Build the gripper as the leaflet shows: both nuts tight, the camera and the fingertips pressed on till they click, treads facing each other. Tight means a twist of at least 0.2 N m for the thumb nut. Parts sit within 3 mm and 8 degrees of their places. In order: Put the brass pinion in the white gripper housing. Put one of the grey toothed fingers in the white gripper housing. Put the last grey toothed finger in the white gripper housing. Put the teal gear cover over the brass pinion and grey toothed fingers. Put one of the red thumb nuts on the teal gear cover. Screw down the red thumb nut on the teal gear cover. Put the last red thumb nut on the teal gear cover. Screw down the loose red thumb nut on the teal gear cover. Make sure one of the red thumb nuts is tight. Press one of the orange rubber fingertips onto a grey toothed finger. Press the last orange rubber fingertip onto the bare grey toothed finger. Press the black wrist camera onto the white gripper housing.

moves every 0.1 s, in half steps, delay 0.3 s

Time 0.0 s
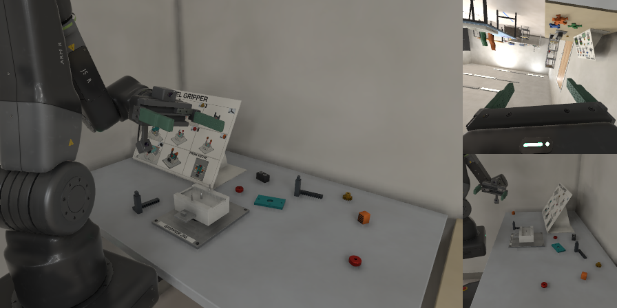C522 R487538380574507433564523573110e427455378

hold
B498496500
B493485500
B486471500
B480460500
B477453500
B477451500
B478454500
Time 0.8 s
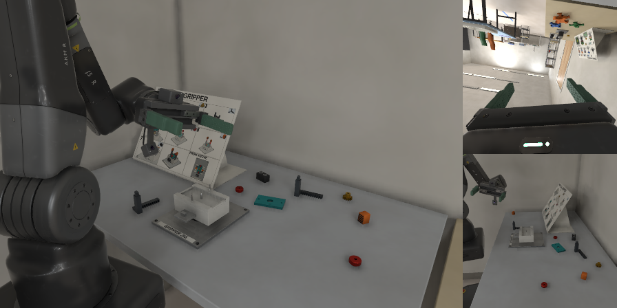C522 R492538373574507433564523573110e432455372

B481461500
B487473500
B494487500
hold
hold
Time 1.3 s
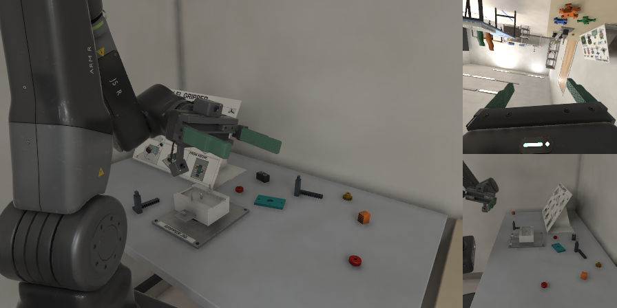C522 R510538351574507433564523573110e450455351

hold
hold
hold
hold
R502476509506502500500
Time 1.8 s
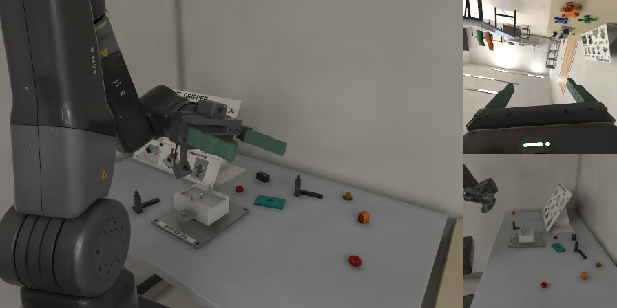C522 R511538350574507433564523573110e452455348

R505452517514504501500
R510432526523508501500
R512420535528510502500
R513422542531512499500
R514430546533512498500
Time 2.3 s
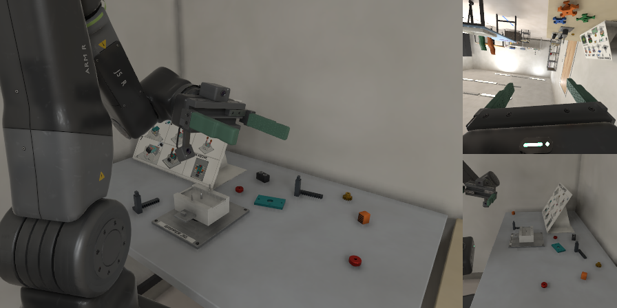C522 R512531352572512432566518573110e451454341

R517444549533512498500
R517458549533512498500
R518470551533512498500
R518480551533514498500
R520492552533514498500
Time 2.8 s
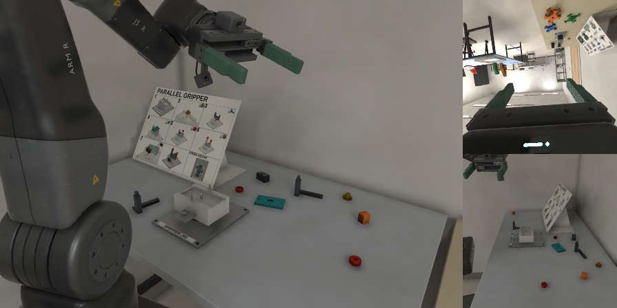C522 R516511366563536431575494566110e448454330

R521502554533514498500
R521510554533514498500
R522516555533514498500
R524522557533514498500
R524528557531514496500
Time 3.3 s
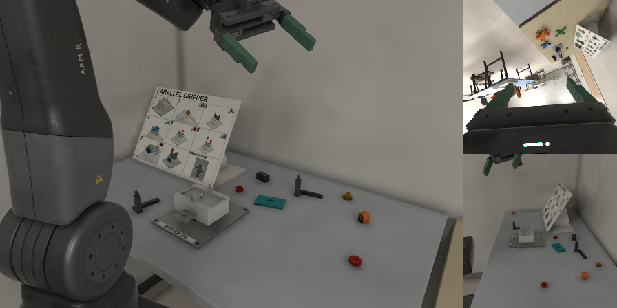C522 R522509379555554437582475551110e451454336

R525534555531516496500
R528538555533516498500
R529542557533514498500
R531544558531516496460
R531546558531516496460
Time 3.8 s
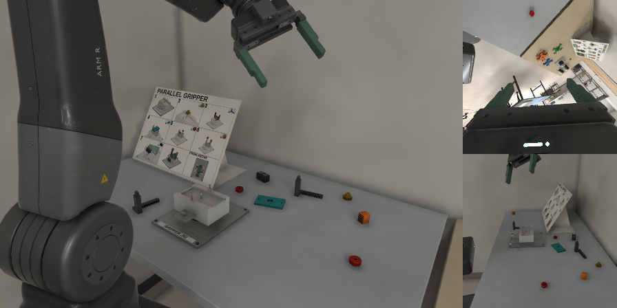C522 R529517395549570448587460528110e455455348

R534550559531516496460
R535550557533516498460
R535550557533516498460
R537548556531516496477
R539548556533516495500
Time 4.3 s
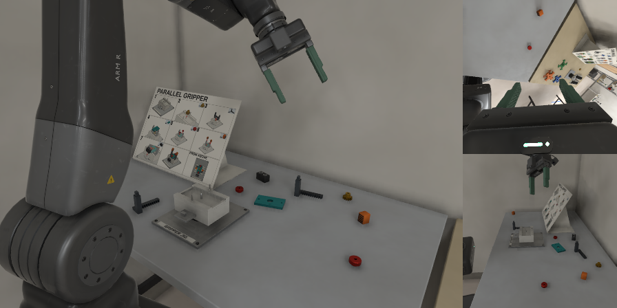C522 R538530412544582464588453500069e462458359

R539548556531518496500
R541546555531518496500
R542544553533516498500
R544538552534516496500
R547536549531516496500
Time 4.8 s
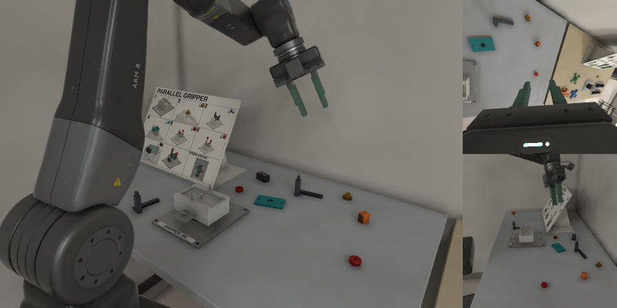C522 R549544428542589482584454471039e470463370

R548532551531516496500
R550528549531516496500
R548522548533516498500
R551516545533518498500
R553510544531518496500
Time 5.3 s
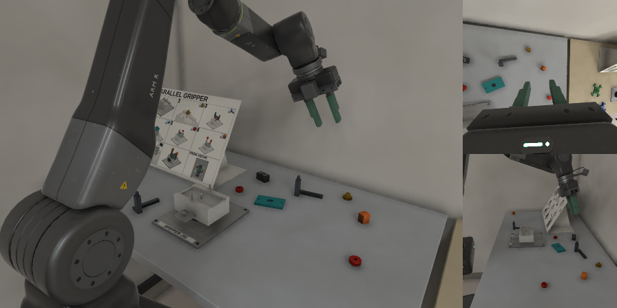C522 R563555443544590502576464445039e478468378

R553504541533516495500
R553496538534516496500
R553488536533516498500
R552482534530514497500
R541482525524512497500
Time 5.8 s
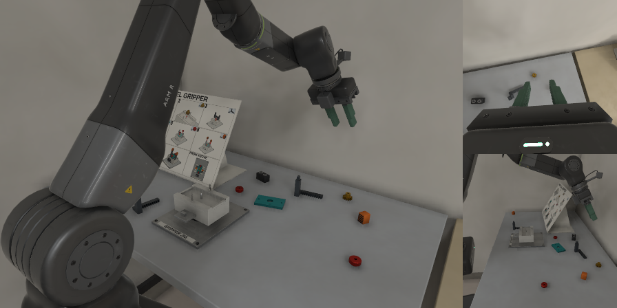C522 R578559455548585521564483425039e487475384

R527484516517508498500
R514490506
R504496502504500499500
R497498500501500499500
hold
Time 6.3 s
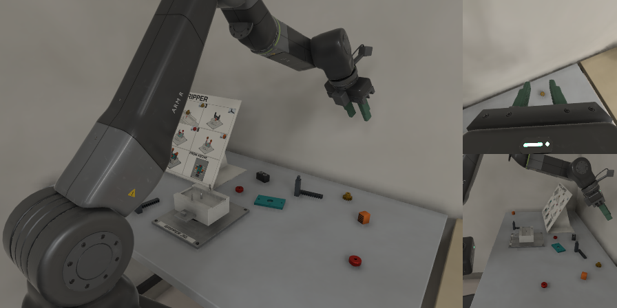C522 R590556463553578534555500416039e493479386

hold
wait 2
R497496497
hold
R496496498
hold
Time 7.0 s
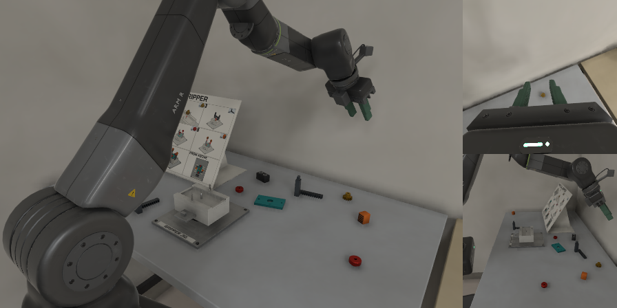C522 R590556463553578534555500416039e493479386

hold
hold
R499500499
R499508499e501510501
R497520497e500522500
R497530497e500534500
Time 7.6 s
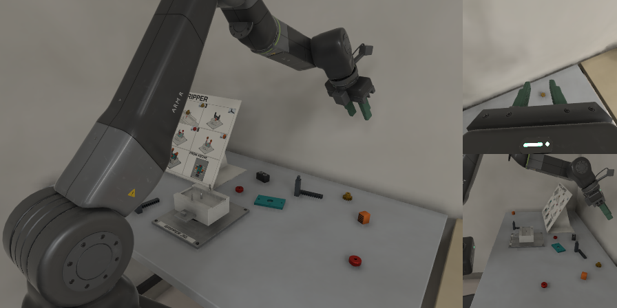C522 R590555463553578534555500416039e493479386

R499536499e500540500
R497544500e503544503
R497548500e503544503
R499544499e503544503
R499540499e501542501
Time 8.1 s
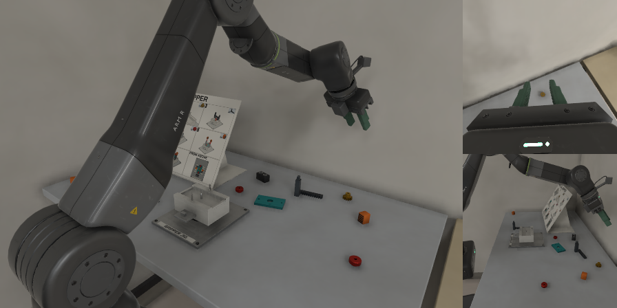C522 R590564463553578534555500416039e493485386

R499538499e501540501
R497536497e500538500
R497534497e500540500
R497536500e500542500
R497538500e501542501
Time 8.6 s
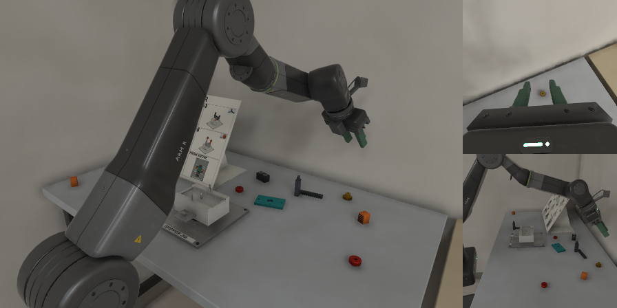C522 R590576463553578534555500416039e493497386

R499540499e501542501
R499540499e501542501
R499538499e501542501
R499536499e500540500
R499534499e500540500
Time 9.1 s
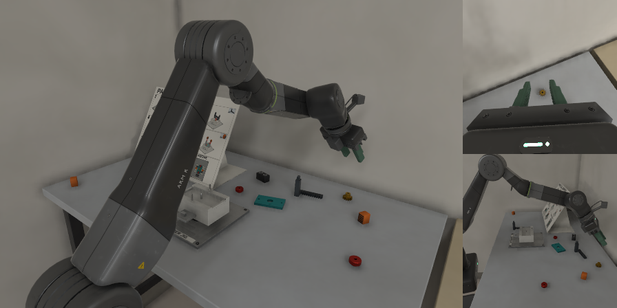C522 R590587463553578534555500416039e493508386

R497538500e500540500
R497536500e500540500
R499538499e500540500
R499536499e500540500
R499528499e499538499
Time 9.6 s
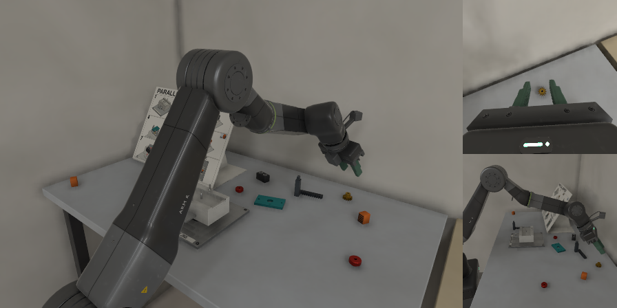C522 R589598463553578534555500416039e493520386

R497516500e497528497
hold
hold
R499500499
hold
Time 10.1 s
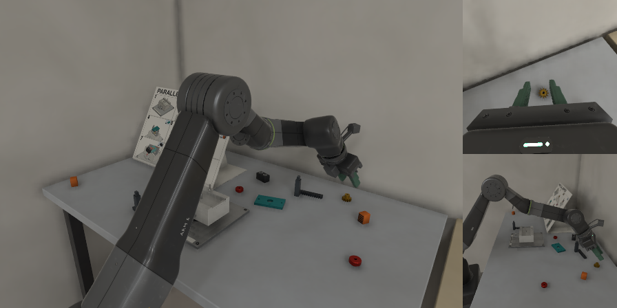C522 R589606463553578534555500416039e493530386

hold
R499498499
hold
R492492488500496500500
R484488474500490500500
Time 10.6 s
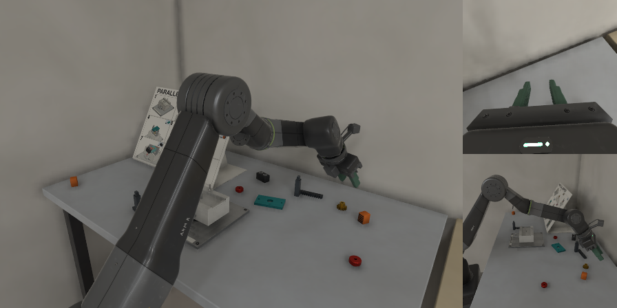C522 R589606463553578534555500416039e493530386

R478494461500484500500
R473506455499482501500
R478512463499486501500
R487516477499492501500
R493512490499496501500
R496504496
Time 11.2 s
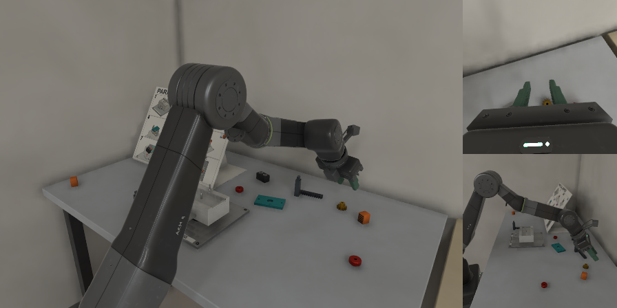C522 R585606455549578540563500423039e490524379

hold
hold
R489514485
R480528472
R484534476
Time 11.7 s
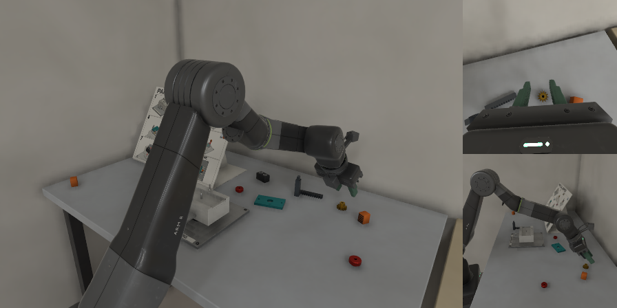C522 R583608452547578541566500425039e489523377

R493532490
R499520499
hold
hold
R496498498501500501461
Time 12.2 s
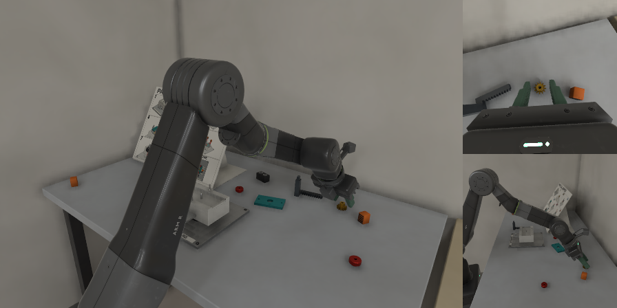C522 R581615448547578541566500425039e489523377

hold
R499498499
hold
hold
hold
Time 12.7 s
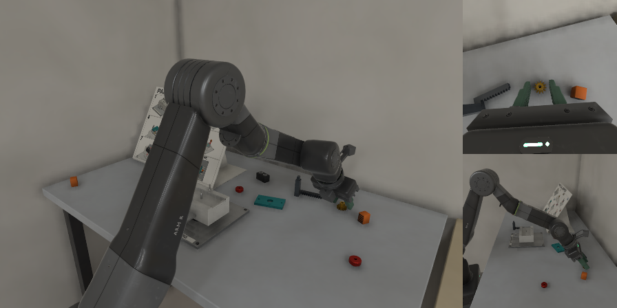C522 R581616448546579541566501425028e489523377

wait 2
R487480498500496500500
R472460496501494499500
R446446494501492499500
R424446493500488500500
R411450491499484501500
R408456491500484500500
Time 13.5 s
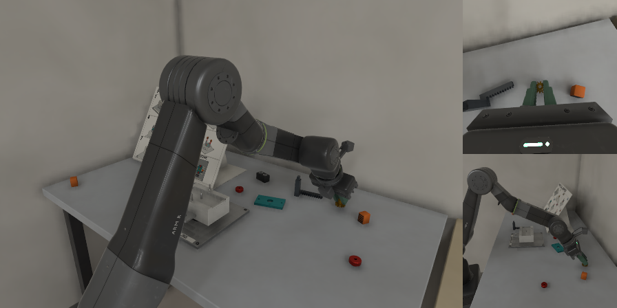C522 R578612448545578543568501427013e487521374

R406462491500484500500
R403466490499484501500
R403468490500484503500
R403470490501484501500
R401474489500484500500
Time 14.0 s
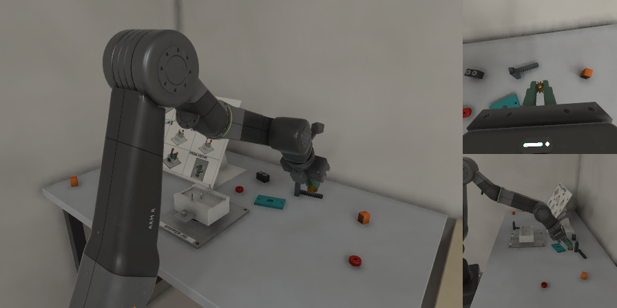C522 R552598445539578549578500438013e468510359

R401476489500484500500
R400478490501482501500
R400480490500482503500
R400484490499484501500
R400488490500484500500
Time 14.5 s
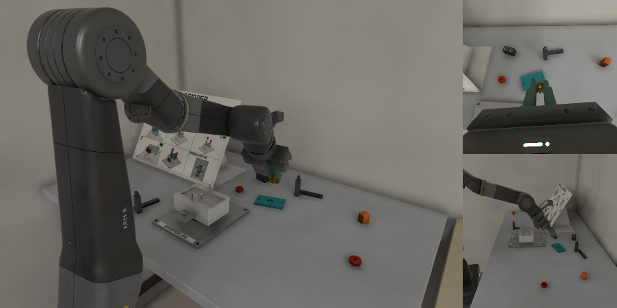C522 R528592443532578554586500449013e457506347

R398494492501482501500
R400502490500482503500
R411514491499484501500
R427522493500488500500
R452528497501492501500
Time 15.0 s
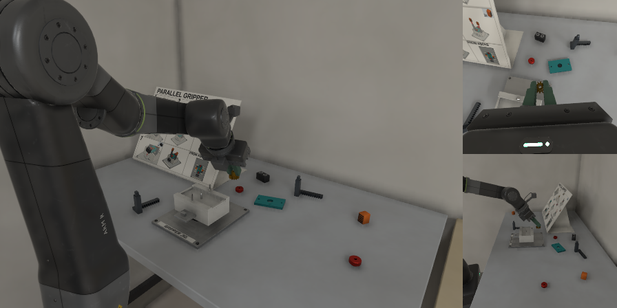C522 R497588440521578559594501465013e448505329

R477526499501494501500
R493516501
hold
R500500500
hold
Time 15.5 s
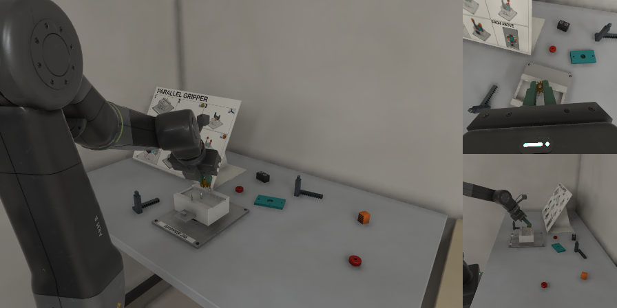C522 R483594439516578560596501473013e448505327

hold
hold
R503500500
hold
R501500501
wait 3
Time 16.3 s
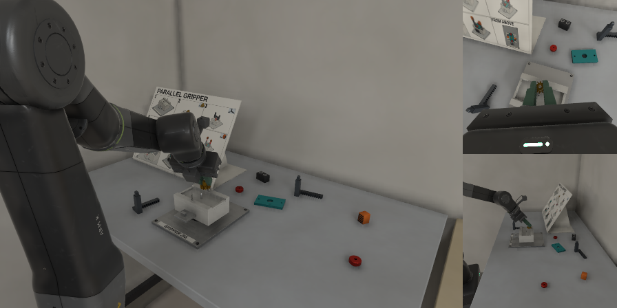C522 R483595439516578560596501473013e448505327

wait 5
R495500491
R490502482
R488500481500498500500
R491500484
hold
R499500499
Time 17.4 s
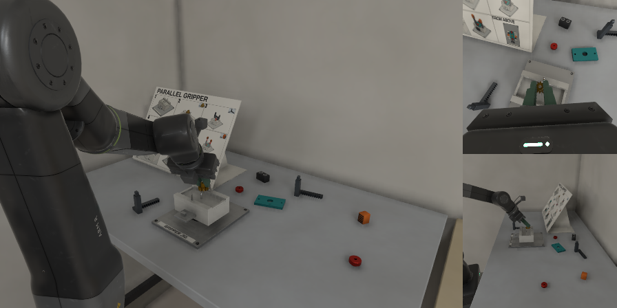C522 R481595437515578560596501474013e448505324

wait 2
R500500500
R500502500500500503500
R500506500
R500508500
R500508500
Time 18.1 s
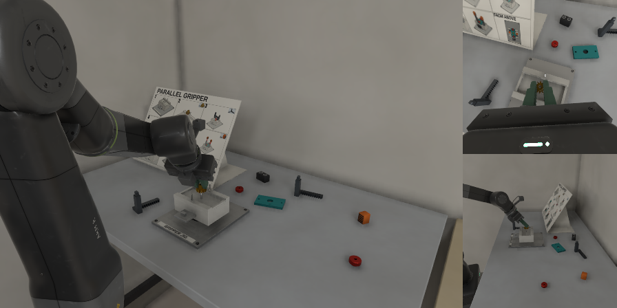C522 R481595436515578560597502474013e448505323

R500508500
R501510499
R501510499
R500510500
R500510500
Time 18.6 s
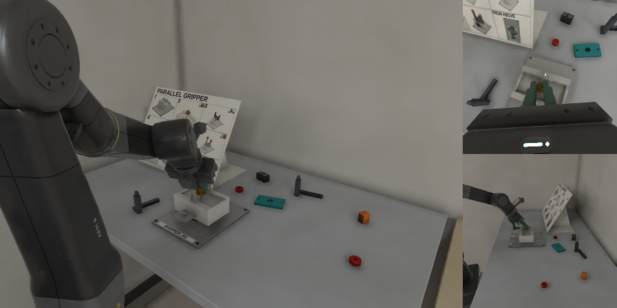C522 R481598436514579560597503474013e448505325

R500508500
R500508500
R500508500
hold
hold
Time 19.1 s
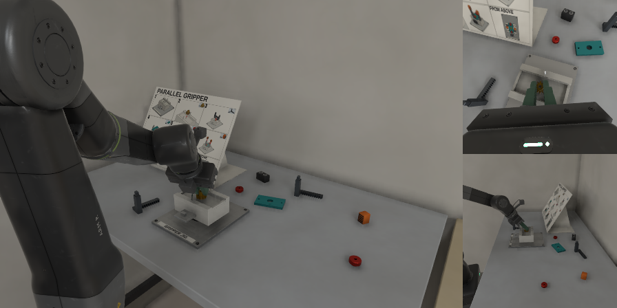C522 R481600436514579560597503474013e448505327

R501502499500500500514
R501502499500500500510
hold
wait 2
R500500500
hold
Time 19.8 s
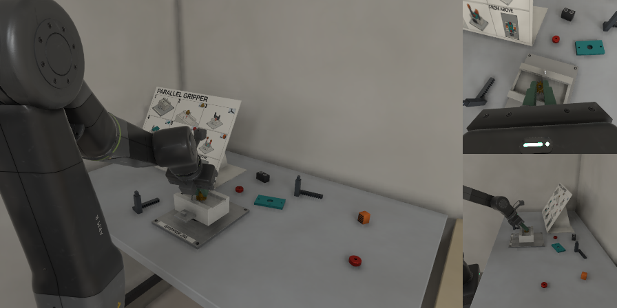C522 R481601436514578560597503474019e449505327

hold
R504476502
R514456506500502500500
R543458521499504499500
R573470534499506499515
R588480542500508500500
